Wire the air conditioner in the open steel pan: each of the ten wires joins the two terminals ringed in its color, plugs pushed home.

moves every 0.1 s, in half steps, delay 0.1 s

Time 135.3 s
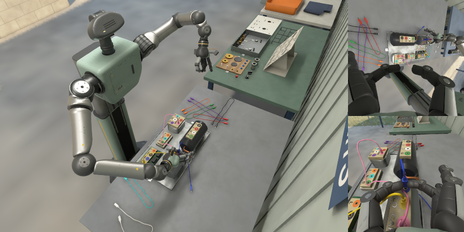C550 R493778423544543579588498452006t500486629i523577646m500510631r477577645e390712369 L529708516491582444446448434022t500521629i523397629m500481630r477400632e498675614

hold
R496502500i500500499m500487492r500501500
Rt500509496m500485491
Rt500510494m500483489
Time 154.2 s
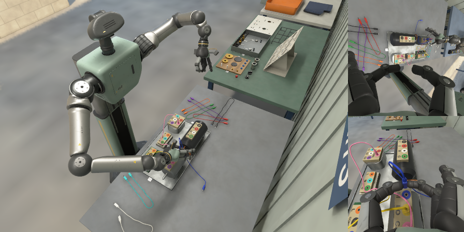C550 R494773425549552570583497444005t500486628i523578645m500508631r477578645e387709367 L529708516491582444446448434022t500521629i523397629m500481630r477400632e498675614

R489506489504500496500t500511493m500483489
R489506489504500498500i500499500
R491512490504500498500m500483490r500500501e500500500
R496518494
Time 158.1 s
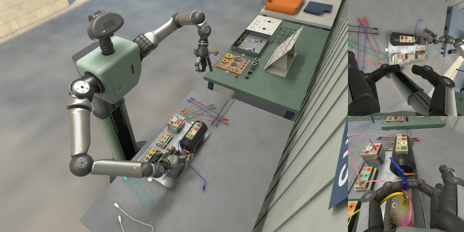C550 R493782423550548572583497444004t500487629i523578645m500508632r477577645e387713369 L529708516491582444446448434022t500521629i523397629m500481630r477400632e498675614

R496500500t500506496i500516491m500491492r500514493
Rt500497500i500518489m500506498r500517490
Rt500495500i500517489m500509499r500513491
Ri500512491m500509500r500513490
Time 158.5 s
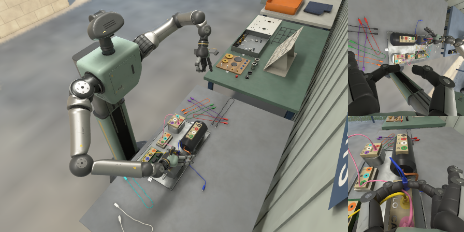C550 R493782423550548572583497444008t500486628i523593637m500511630r477592638e386713368 L529708516491582444446448434022t500521629i523397629m500481630r477400632e498675614

Rt500495500m500506500
Rt500497501m500501500
R498494502i500502498
R500472504t500498501
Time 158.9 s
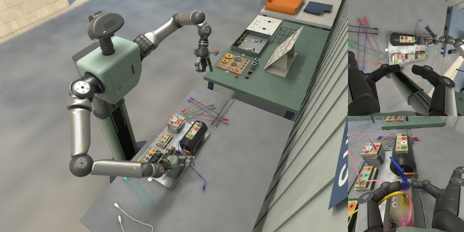C550 R493782423550548572583497444018t500481628i523600631m500517630r477602630e386713368 L529708516491582444446448434022t500521629i523397629m500481630r477400632e498675614

R500452504i500503497
R500464502t500501500
R498486502t500502500
hold
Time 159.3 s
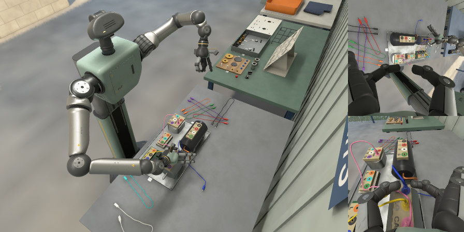C550 R493775423550548572583497444018t500481629i523600631m500516630r477602629e385710367 L529708516491582444446448434022t500521629i523397629m500481630r477400632e498675614

Rt500502500i500502498m500499500
Rt500505500m500495500
hold
Rt500504500m500495500
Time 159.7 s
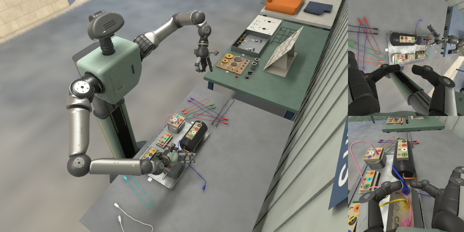C550 R493775423550548572583497444011t500485629i523600632m500513630r477602629e385710367 L529708516491582444446448434022t500521629i523397629m500481630r477400632e498675614

Rt500504500m500495500
Rm500495500
Rt500504500m500495500
Rt500504499m500495500
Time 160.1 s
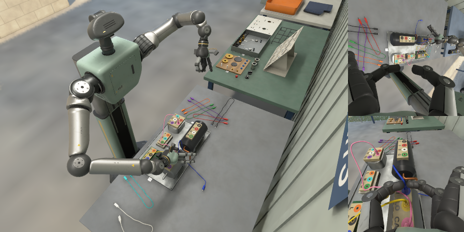C550 R493775423550548572583497444003t500488629i523600632m500508630r477602629e385710367 L529708516491582444446448434022t500521629i523397629m500481630r477400632e498675614

Rt500504499m500495500
R498504500t500505499m500495500
R498508500t500500499m500494499
R498512500t500509494i500501499m500487491r500498502
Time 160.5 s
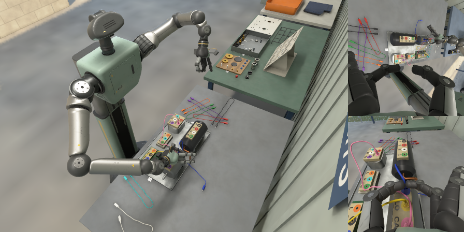C550 R493775423550548572583497444000t500490630i523600632m500506631r477602629e385711368 L529708516491582444446448434022t500521629i523397629m500481630r477400632e498675614

R498518500t500517487i500499501m500475479r500494505
R496522500t500523481i500496503m500469468
R494528498i500494505m500469470r500494505
R496528498t500519485i500493505m500472473r500494505e506506504
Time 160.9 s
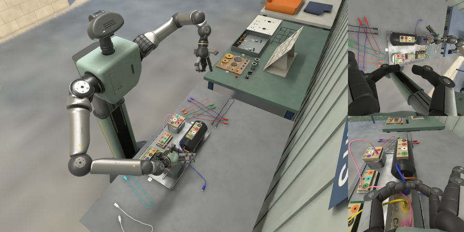C550 R493777424550547572583496445000t500493626i523596635m500502628r477597634e386712368 L529708516491582444446448434022t500521629i523397629m500481630r477400632e498675614

R496532496500502502500i500493505r500493505e508506504
Rt500519487r500493505
Ri500495503m500471474
Rr500495503
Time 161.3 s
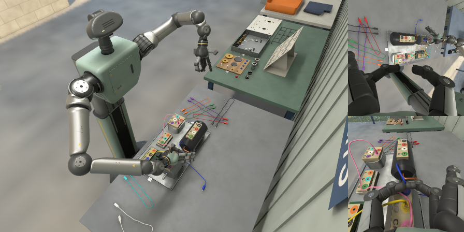C550 R493777424551547572583496445000t500493626i523589640m500503628r477589640e387711368 L529708516491582444446448434022t500521629i523397629m500481630r477400632e498675614

R494532494i500496502
R494530494i500496502
R494518494i500496502r500497502
R494504496t500518487i500497502m500471474
R496502496t500512492i500503498m500479483r500502498
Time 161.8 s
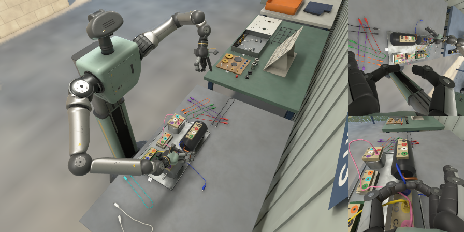C550 R493777424551548572583496444000t500493626i523584642m500503629r477586642e386711368 L529708516491582443446448434022t500521629i523397629m500481630r477400632e498675614

Rt500499499i500512492m500498496r500512492
Rt500489502i500513491m500513501r500513491
Rt500488503i500513491m500515502r500512491
Rt500488503i500510492m500516502r500506495
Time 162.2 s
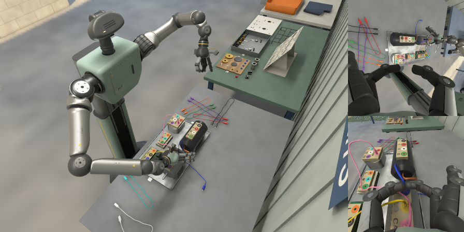C550 R493777424550548572583497444001t500488627i523593636m500507628r477596635e386711368 L529708516491582444446448434022t500521629i523397629m500481630r477400632e498675614

Rt500493502i500507494m500513503
Rt500498501m500504501r500504497
R496496500m500499500r500504497
R494478500t500499500m500498500r500504496
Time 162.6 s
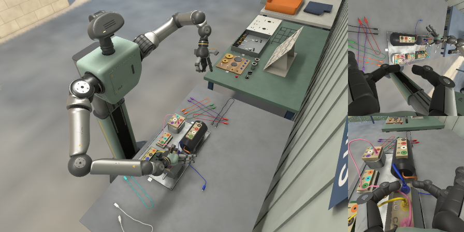C550 R493778423550548572583497444023t500480629i523601630m500520631r477598633e386711368 L529708516491582444446448434022t500521629i523397629m500481630r477400632e498675614

R492460494t500499500i500501500r500504497
R485452481r500504496
R476452467
R468450458r500502498
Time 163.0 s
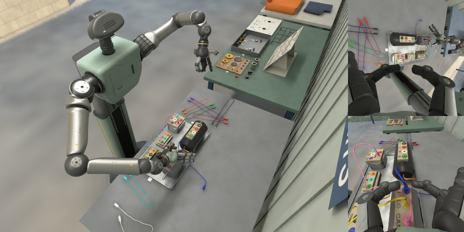C550 R491769421551548572583497444022t500479629i523603629m500519631r477602630e381706366 L529708516491582444446448434022t500521629i523397629m500481630r477400632e498675614

R463450452
R465448454492498492500
R470452458479496483500t500499500m500502500
R486462461466496472500t500497500m500504500
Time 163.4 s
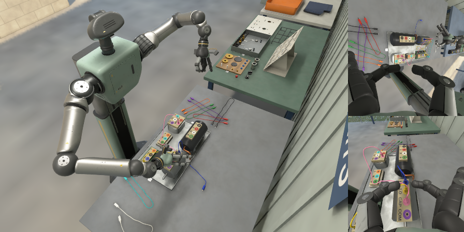C550 R485760412551549571583494444022t500479629i523603629m500519631r477603629e373701364 L529708516491582444446448434022t500521629i523397629m500481630r477400632e498675614

R502472462458496466500e470472498
R518486467454496465500m500502500e488478497
R530496470450498463500e496490498
R535504474450500465500e500502500
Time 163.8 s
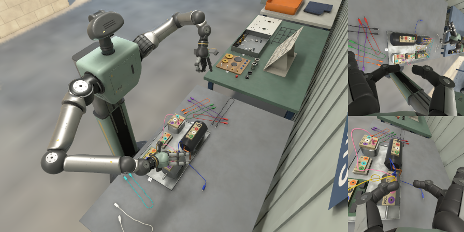C550 R485754403562554557579459454028t500477629i523603629m500522631r477603629e367695363 L529708516491582444446448434022t500521629i523397629m500481630r477400632e498675614

R533506478448502467500e500508502
R533510480446504467500
R535510482446508469500
R535512484446514473500
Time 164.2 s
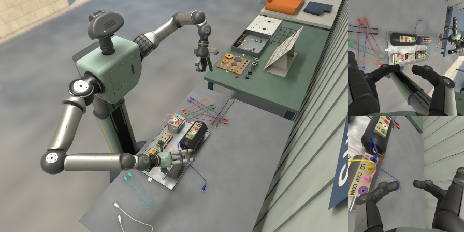C550 R495756397577554533562424479028t500477629i523603629m500522631r477603629e366697364 L529708516491582444446448434022t500521629i523397629m500481630r477400632e498675614

R535512484444518475500
R535510482447522479500
R537512482445528483500
R539512482447532491500e563546510
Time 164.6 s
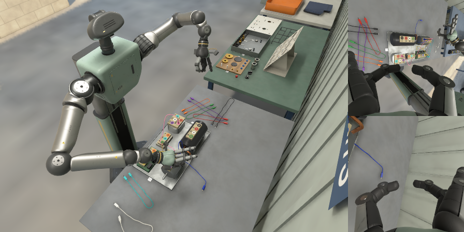C550 R502758393588548506548412503028t500477629i523603629m500522631r477603629e369702365 L529708516491582444446448434022t500521629i523397629m500481630r477400632e498675614

R539514482450536499500e581548515
R541516480454540509500e597548522
R541520480459542516500
R543522482465542526500
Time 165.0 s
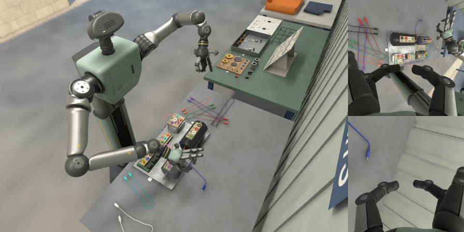C550 R511761388585541466550417524028t500477629i523603629m500522631r477603629e385712368 L529708516491582444446448434022t500521629i523397629m500481630r477400632e498675614

R545528481472540538500
R543532482483536545500
R533542484495532550500
R521554487505524556500
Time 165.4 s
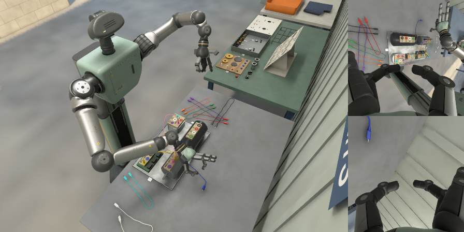C550 R522768382555552434579442520028t500477629i523603629m500522631r477603629e411728384 L530708516491582444446448434022t500521629i523397629m500481630r477400632e498675614

R512564491515516557500
R508570494523508555500
R508574496527498553500
R506576496525484545500
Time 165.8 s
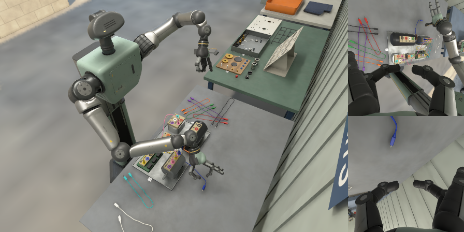C550 R525783381521576438597479507028t500477629i523603629m500522631r477603629e425739406 L529708516491582444446448434022t500521629i523397629m500481630r477400632e498675614

R506576498520472535500
R504564496513474519500
R504546496506482508500
R500526498502490502500
